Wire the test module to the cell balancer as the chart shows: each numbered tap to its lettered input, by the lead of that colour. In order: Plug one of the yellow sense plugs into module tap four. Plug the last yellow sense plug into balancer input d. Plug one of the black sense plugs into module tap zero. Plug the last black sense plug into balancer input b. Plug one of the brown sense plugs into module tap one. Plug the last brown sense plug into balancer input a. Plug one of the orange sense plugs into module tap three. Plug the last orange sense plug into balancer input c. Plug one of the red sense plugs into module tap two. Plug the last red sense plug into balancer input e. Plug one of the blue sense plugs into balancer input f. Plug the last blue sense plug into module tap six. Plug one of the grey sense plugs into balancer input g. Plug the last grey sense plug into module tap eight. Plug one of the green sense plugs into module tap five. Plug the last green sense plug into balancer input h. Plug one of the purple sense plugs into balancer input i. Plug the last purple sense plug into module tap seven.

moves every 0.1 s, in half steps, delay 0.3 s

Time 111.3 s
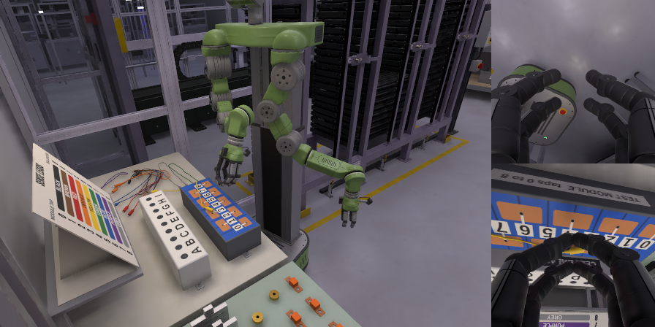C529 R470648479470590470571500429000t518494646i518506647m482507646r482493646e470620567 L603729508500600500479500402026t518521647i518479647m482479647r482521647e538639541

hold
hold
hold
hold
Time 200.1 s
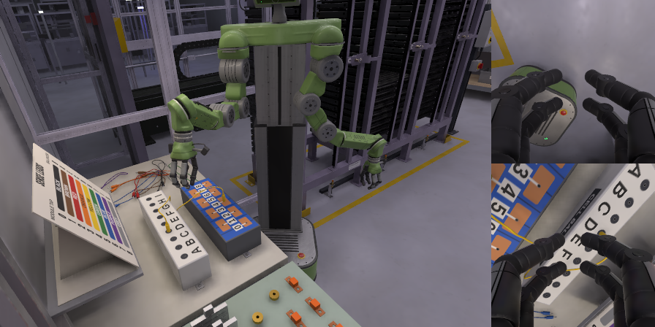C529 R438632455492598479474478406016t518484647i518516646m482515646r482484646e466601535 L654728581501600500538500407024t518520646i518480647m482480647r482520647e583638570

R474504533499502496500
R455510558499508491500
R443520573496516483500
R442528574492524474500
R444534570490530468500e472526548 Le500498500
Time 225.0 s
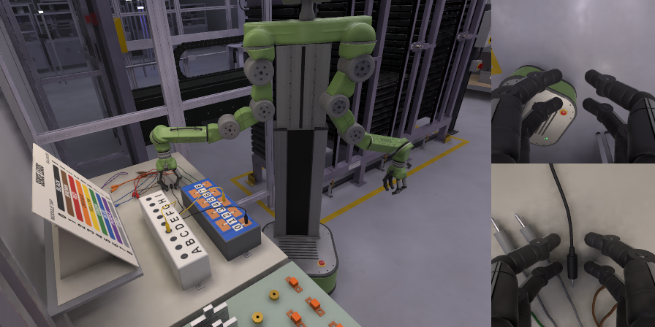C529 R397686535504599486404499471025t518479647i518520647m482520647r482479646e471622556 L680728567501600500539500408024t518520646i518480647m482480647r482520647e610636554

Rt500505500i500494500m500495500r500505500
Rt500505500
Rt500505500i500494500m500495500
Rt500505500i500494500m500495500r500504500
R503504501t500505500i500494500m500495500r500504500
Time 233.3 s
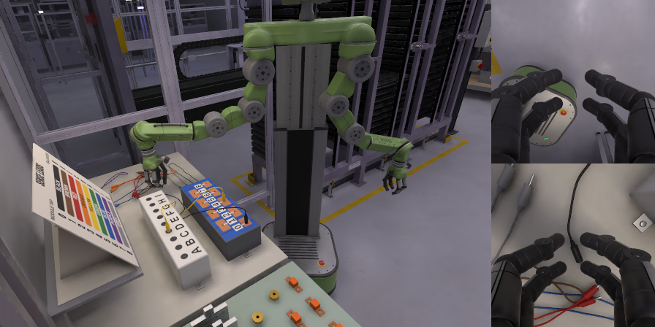C529 R390672521510599497464501407016t518484647i518516647m482516646r482484646e457613546 L680728567501600500539500408024t518520646i518480647m482480647r482520647e610635555

R497474499490564490500
R496472501489562491500
R496472501487562492500
R496474505484562494500
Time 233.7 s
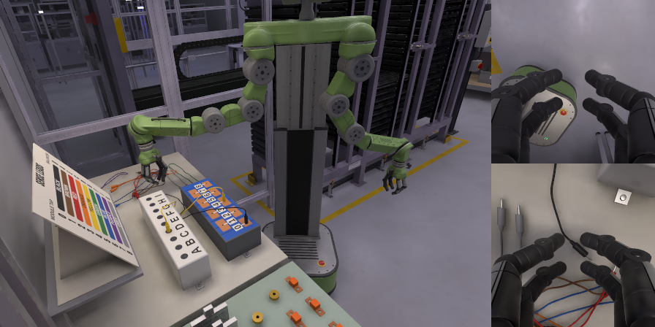C529 R389666521512598487426500433016t518484647i518516647m482516646r482484646e456609549 L680728567501600500539500408024t518520646i518480647m482480647r482520647e610636554

R496474505482560495500
R496476505479560495500
R496476505476560497500
R496478508476560500500
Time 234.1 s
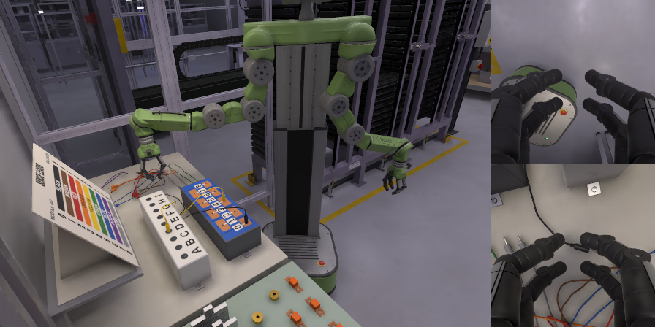C529 R387661520508596473404500472016t518484647i518516647m482516646r482484646e458607553 L680728567501600500539500408024t518520646i518480647m482480647r482520647e610636554

R498478508475558503500
R500480507473556507500e561536518 Le500498500
R500484507471554510500
R500488507469550514500
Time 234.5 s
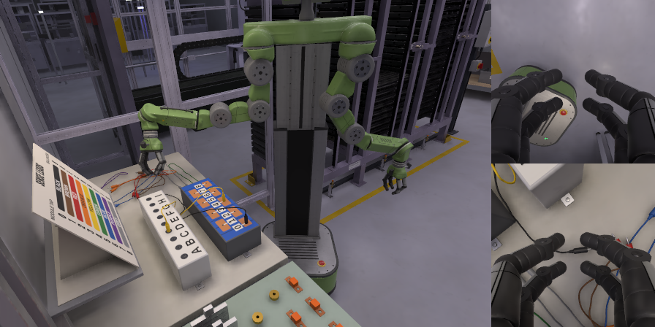C529 R386656521494590456401500515016t518484647i518516647m482516646r482484646e467610558 L680728567501600500539500408024t518520646i518480647m482480647r482520647e610636555

R500492507468540517500
R503498505469526519500
R503500505475512517500
R502502503484504511500
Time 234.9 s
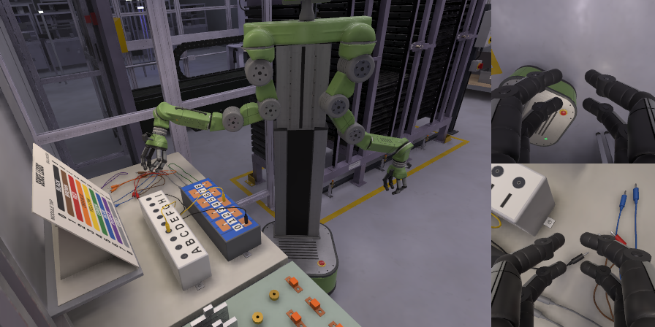C529 R385652522468578446414500550016t518484647i518516647m482516646r482484646e482618561 L680728567501600500539500408024t518520646i518480647m482480647r482520647e610636555

R501502502492500506500
hold
hold
hold
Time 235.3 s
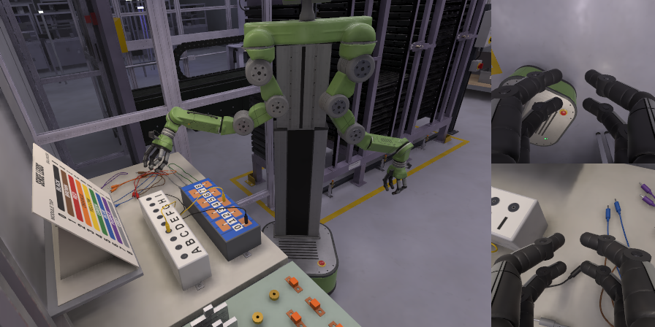C529 R385652523457566438418500558016t518484647i518516647m482516646r482484646e488621562 L680728567501600500539500408024t518520646i518480647m482480647r482520647e610636555

R508488502t500499500i500501500m500501500r500499500
R518476505500498500500
R538458510500496500500
R559444518500492500500
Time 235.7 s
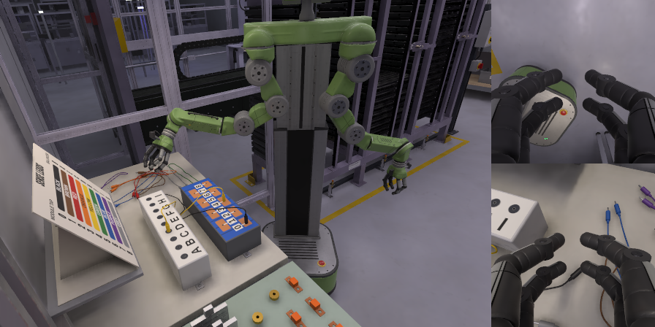C529 R385652523456565437418500558016t518484647i518516647m482516646r482484646e489622562 L680728567501600500539500408024t518520646i518480647m482480647r482520647e610636555

R578428522500490500500
R589418524500488500500e550492502 Le500498500
R590412525500488500500
R582410524499488498500
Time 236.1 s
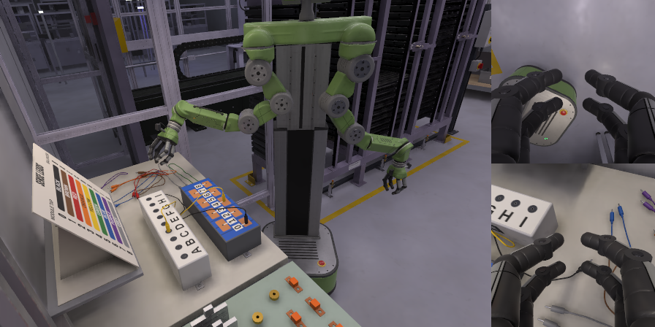C529 R394642526458564436416500555018t518483647i518516647m482517646r482483647e494620563 L680728567501600500539500408024t518520646i518480647m482480647r482520647e610636555

R556404515
R523408506
R474460491497514499500
R436520478494532502500
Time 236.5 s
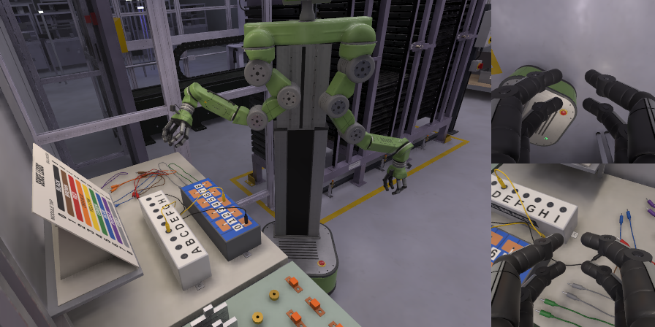C529 R412624530462564433413499549018t518483647i518517647m482517646r482483647e505616563 L680728567501600500539500408024t518520646i518480647m482480647r482520647e610635555

R431572474492540506500
R444594478491540508500
R457608483492538510500
R464608486494538509500
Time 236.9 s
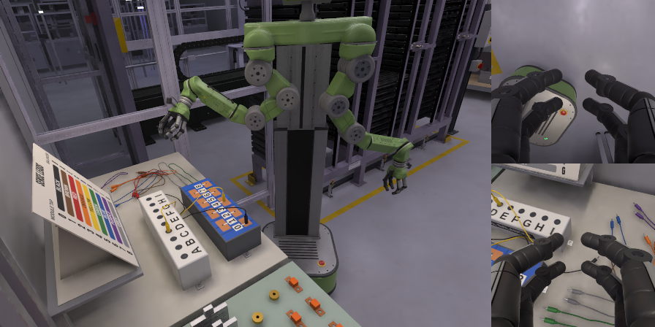C529 R404622527451561438422501563018t518483647i518517647m482517646r482483647e503619562 L680728567501600500539500408024t518520646i518480647m482480647r482520647e610635555

R468612488494536509500
R468612488495536511500
R468616488497534509500
R470614489497532509500
